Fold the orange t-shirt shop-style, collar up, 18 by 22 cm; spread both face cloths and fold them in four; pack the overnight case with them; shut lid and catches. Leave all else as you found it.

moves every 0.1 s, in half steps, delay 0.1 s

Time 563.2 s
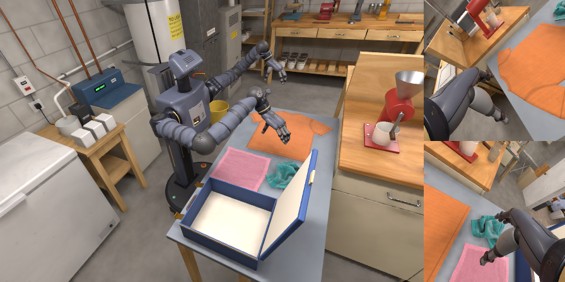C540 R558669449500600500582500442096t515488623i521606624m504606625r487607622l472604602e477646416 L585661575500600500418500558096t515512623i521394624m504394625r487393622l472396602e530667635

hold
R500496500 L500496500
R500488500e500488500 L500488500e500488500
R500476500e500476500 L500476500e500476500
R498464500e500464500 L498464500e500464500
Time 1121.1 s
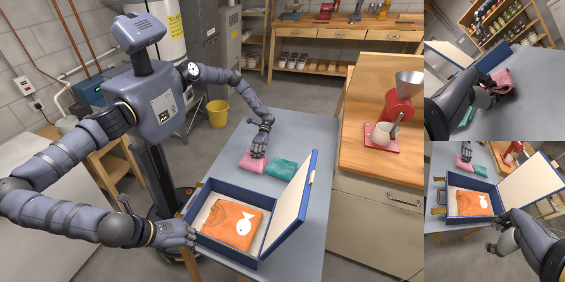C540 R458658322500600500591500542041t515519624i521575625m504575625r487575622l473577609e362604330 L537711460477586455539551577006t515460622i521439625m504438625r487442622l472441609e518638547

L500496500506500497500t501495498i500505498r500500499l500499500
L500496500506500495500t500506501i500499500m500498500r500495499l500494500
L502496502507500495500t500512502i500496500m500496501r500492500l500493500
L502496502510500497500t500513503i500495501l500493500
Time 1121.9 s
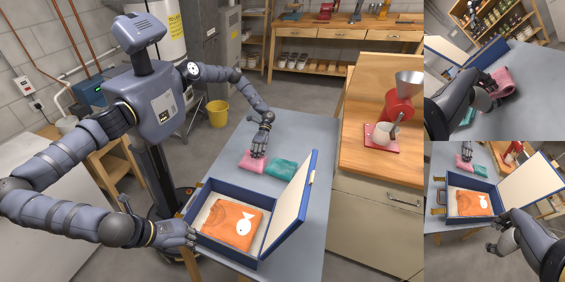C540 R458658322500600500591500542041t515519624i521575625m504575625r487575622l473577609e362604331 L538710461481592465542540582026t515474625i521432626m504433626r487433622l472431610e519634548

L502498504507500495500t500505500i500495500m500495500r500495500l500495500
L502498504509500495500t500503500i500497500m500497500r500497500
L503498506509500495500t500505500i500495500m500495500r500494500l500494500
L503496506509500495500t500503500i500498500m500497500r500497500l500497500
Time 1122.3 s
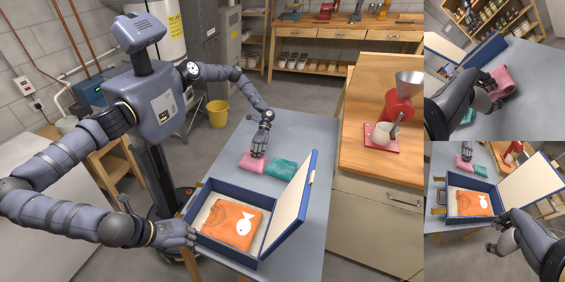C540 R458658322500600500591500542041t515519624i521575625m504575625r487575622l473577609e362604331 L538709462485594471543533584035t515478625i521428626m504428625r487428622l472426610e519632549

L503496508511500495500t500504500i500497500m500497500r500497500l500497500
L503494508513502494500i500498500m500498500r500498500l500498500
L505494509515500492500i500498500m500498500
L505494509515500492500t500502500i500498500m500498500r500498500l500498500
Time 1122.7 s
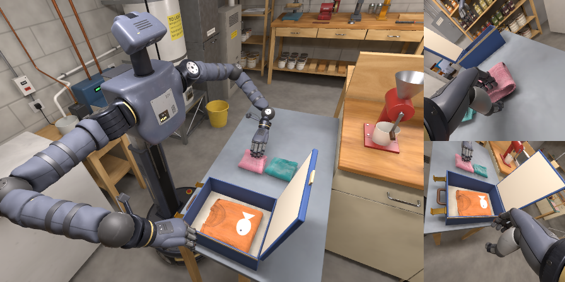C540 R458658322500600500591500542041t515519624i521575625m504575625r487575622l473577609e362604331 L539709464489597479545524586042t515482625i521425626m504424626r487424622l472422610e520629550

L505490507515500492500
L503488506515500492500
L502482502513500492500
L500476498509500495500
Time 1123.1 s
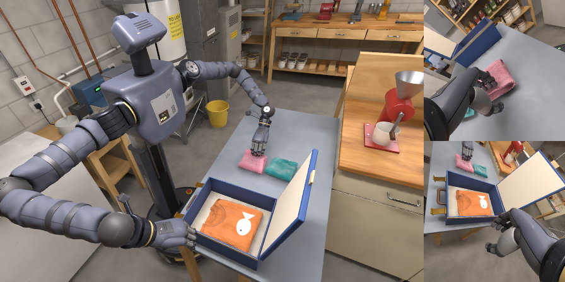C540 R458658322500600500591500542041t515519624i521575625m504575625r487575622l473577609e362604331 L540707466494599490545511588046t515483625i521423626m504423626r487422622l472421610e521626550

L498472496507500495500
L497470492507500495500
L495470489508500497500
L492476483510500497500
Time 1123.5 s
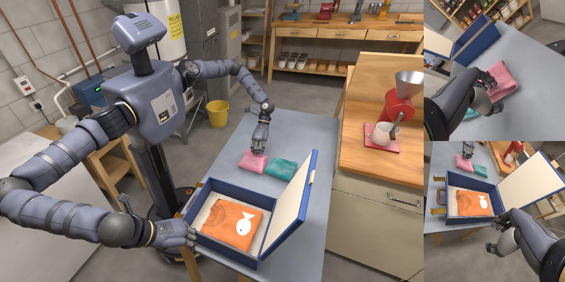C540 R458658322500600500591500542041t515519624i521575625m504575625r487575622l473577609e362604331 L540701465499600497546504589046t515483625i521423626m504423626r487422622l472420610e521623551

L489484475509500495500
L484490468511500495500
L482494464511500493500
L481498460511500493500
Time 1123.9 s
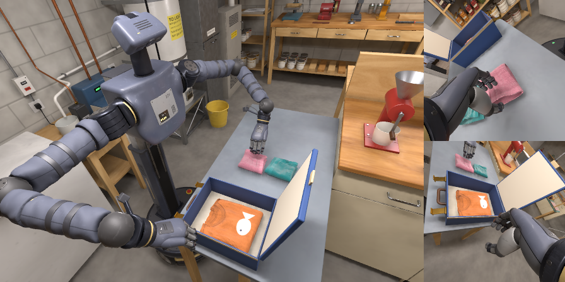C540 R458658322500600500591500542041t515519624i521575625m504575625r487575622l473577609e362604331 L538697461502600504546496589046t515484625i521423626m504423626r487422622l472420610e523623548

L479502458511500495500
L479502456513500494500
L479500456513500492500
L479500458511500493500
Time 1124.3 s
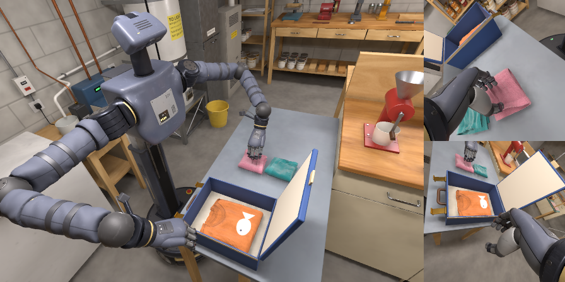C540 R458658322500600500591500542041t515519624i521575625m504575625r487575622l473577609e362604331 L534697452506599513545485588046t515484625i521423626m504423626r487422622l472420610e528626540

L479500458511500495500
L479502458511502495500i500499500
L479502458511502493500e522504443
L480502462511500493500e518504446
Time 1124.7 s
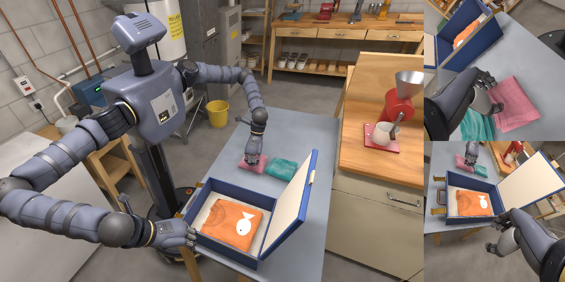C540 R458658322500600500591500542041t515519624i521575625m504575625r487575622l473577609e362604330 L530697443511597522545475586046t515484625i521423626m504423626r487422622l472420610e532629529

L487500475
hold
hold
hold
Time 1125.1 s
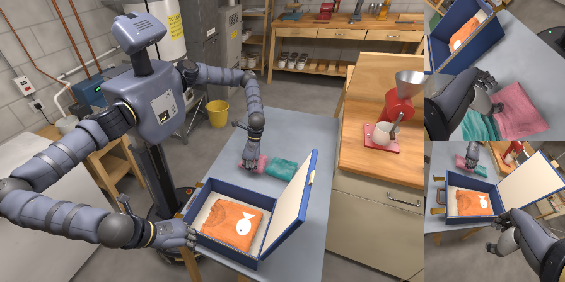C540 R458658322500600500591500542041t515519624i521575625m504575625r487575622l473577609e362604330 L527698438514595527544469585046t515484625i521422626m504423626r487422622l472420610e535630522

hold
L502512500
L502524502
L502530504
